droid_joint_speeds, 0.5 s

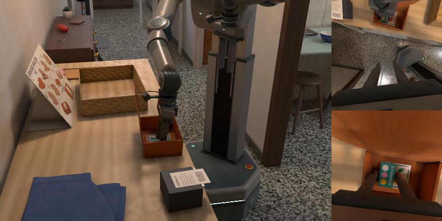R joints 68 -17 -92 30 67 -75 97, 708 112 29, 10 -10 -99, -72 -69 0, 66. L joints 118 50 -121 129 98 -72 48, 471 254 301, 0 0 -100, -43 -90 0, 44. Torso joints 801. Base. Camera 1694 837 788, -73 -52 -45, -58 81 0

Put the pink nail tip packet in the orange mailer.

[0.22, 0.39, -0.03, 0.92, 0.12, -0.30, 0.58, 0.48, 0.00, 0.00, 0.00, 0.00, 0.00, 0.00, 0.00, 0.66, 0.001, 0.000, 0.000, 0.000]
